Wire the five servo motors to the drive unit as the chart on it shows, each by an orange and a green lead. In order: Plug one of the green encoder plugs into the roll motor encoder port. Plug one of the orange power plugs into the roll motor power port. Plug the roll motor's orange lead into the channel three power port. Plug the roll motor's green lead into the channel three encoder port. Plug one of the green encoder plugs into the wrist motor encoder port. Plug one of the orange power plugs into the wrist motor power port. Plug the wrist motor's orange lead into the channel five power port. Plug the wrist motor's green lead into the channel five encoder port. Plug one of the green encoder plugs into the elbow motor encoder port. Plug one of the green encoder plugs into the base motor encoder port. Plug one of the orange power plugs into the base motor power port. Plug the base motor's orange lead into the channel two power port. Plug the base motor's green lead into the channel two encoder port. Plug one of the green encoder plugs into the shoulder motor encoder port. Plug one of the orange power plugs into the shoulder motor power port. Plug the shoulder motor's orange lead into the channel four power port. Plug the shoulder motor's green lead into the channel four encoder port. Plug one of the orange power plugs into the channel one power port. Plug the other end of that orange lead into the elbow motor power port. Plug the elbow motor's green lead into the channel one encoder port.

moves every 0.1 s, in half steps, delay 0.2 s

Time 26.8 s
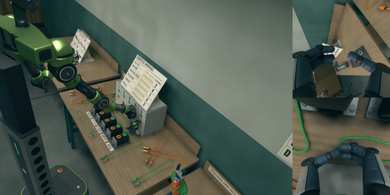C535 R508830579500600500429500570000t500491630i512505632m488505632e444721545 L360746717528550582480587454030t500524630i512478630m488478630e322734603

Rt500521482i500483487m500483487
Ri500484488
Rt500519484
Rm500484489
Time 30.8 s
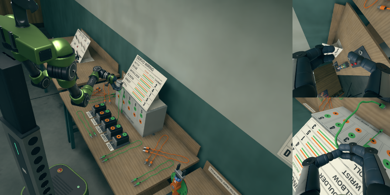C535 R473746623573567484443572540000t500494628i512503630m488504630e409729552 L360747717528550582480587454030t500524630i512478630m488478630e322734603

R464450550499494490500
R467446546499496490500
R469448542499496492500
R475454534498496494500
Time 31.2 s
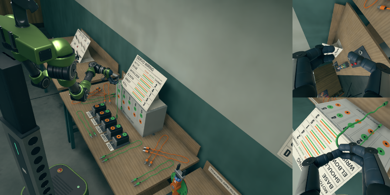C535 R466738633578561486447577536000t500494628i512503630m488504630e406724560 L360747717528550582480587454030t500524630i512478630m488478630e322734603

R484468521
R493484508500498498500
hold
hold
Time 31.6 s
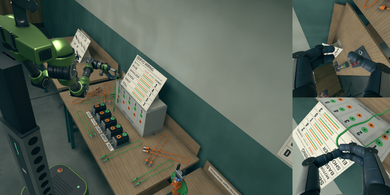C535 R462731639581558487449579535000t500494628i512503630m488504630e404720566 L360747717528550582480587454030t500524630i512478630m488478630e322734603

hold
hold
hold
hold
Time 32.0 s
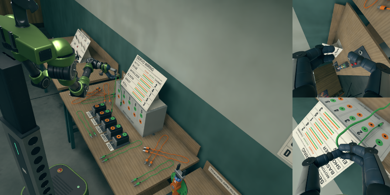C535 R462731640581557487449579535000t500494628i512503630m488504630e404720566 L360746717528550582480587454030t500524630i512478630m488478630e322734603

R500498496
R502498494
hold
hold
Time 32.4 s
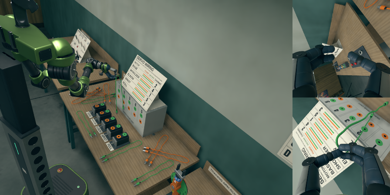C535 R462731640581557487449579535000t500494628i512503630m488504630e404720566 L360747717528550582480587454030t500524630i512478630m488478630e322734603

hold
hold
hold
hold
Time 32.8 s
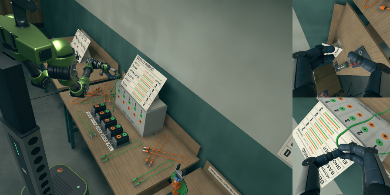C535 R462731639581557488449579535000t500494628i512503630m488504630e404720566 L360747717528550582480587454030t500524630i512478630m488478630e322734603

hold
hold
hold
hold
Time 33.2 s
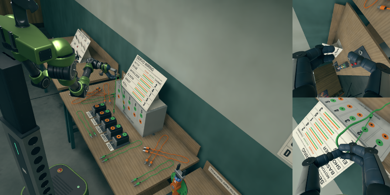C535 R462731639581557487449579535000t500494628i512503630m488504630e404720566 L360747717528550582480587454030t500524630i512478630m488478630e322734603

hold
hold
hold
hold
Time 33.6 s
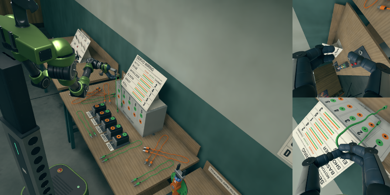C535 R462731639581557487449579535000t500494628i512503630m488504630e404720566 L360747717528550582480587454030t500524630i512478630m488478630e322734603

hold
hold
hold
hold
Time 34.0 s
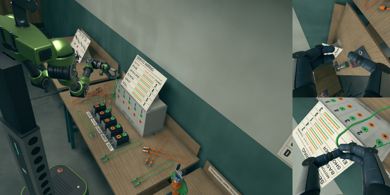C535 R462731639581557488449579535000t500494628i512503630m488504630e404720566 L360747717528550582480587454030t500524630i512478630m488478630e322734603

hold
hold
hold
hold
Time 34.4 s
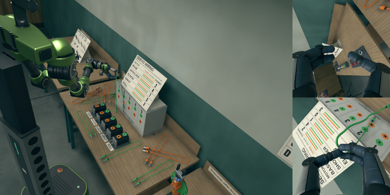C535 R462731639581557487449579535000t500494628i512503630m488504630e404720566 L360747717528550582480587454030t500524630i512478630m488478630e322734603

hold
hold
hold
hold
